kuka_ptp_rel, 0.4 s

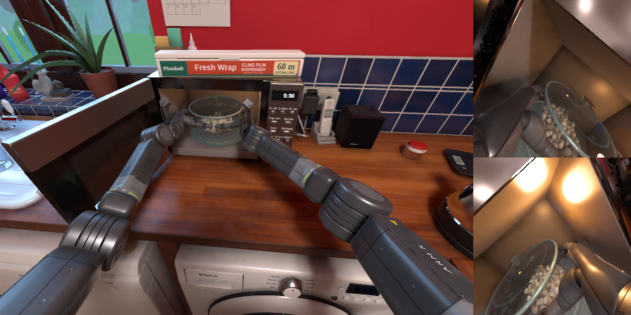R joints 78 2 -70 40 5 -24 144, 805 29 1044, 60 76 -24, 79 -62 0, 96, tips 15 -26 115, 21 120 115, 4 121 116, -12 121 113, -28 117 93. L joints 64 10 -21 46 49 -27 57, 809 130 1045, 52 -82 -24, -84 -54 0, 96, tips 15 26 115, 21 -120 115, 4 -120 116, -13 -121 113, -28 -116 93. Torso joints 285. Base. Head 0 34. Camera 107 1 1389, 80 0 -60, 0 -100 0

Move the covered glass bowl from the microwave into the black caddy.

R: PTP_REL {A1 1.89, A2 -1.75, A3 -2.24, A4 -5.60, A5 6.96, A6 5.65, A7 -4.72}
L: PTP_REL {A1 2.87, A2 -0.65, A3 -0.45, A4 -5.68, A5 10.36, A6 0.02, A7 -10.50}
